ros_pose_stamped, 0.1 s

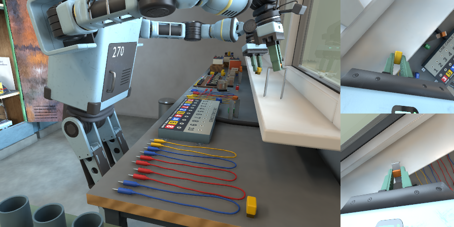R 679 -186 264, 31 -12 -94, -33 -94 1, 20. L 665 288 196, 23 -38 -90, -87 -50 -1, 17. Base. Camera 558 -946 347, -25 92 -32, 96 26 2
right_pose: {position: {x: 0.6793, y: -0.1863, z: 0.2638}, orientation: {x: 0.972, y: -0.165, z: 0.165, w: 0.033}}
right_gripper: {position: 0.0196}
left_pose: {position: {x: 0.6654, y: 0.2879, z: 0.1965}, orientation: {x: 0.842, y: -0.490, z: 0.199, w: 0.109}}
left_gripper: {position: 0.0174}
base: {forward: 0.0000, left: 0.0000, turn_left: 0.000}

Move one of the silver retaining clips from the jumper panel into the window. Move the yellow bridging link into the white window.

right_pose: {position: {x: 0.6790, y: -0.1863, z: 0.2628}, orientation: {x: 0.972, y: -0.165, z: 0.164, w: 0.034}}
right_gripper: {position: 0.0158}
left_pose: {position: {x: 0.6655, y: 0.2879, z: 0.1940}, orientation: {x: 0.842, y: -0.490, z: 0.199, w: 0.109}}
left_gripper: {position: 0.0137}
